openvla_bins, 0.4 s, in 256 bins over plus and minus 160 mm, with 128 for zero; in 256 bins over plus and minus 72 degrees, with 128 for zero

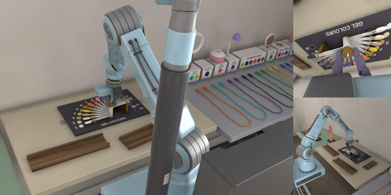R -141 18 1369, -9 82 56, -88 20 -43, 25. Base. Camera 1679, 8 -83 -56

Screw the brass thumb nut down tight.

128 129 127 127 140 136 0 128 128 128
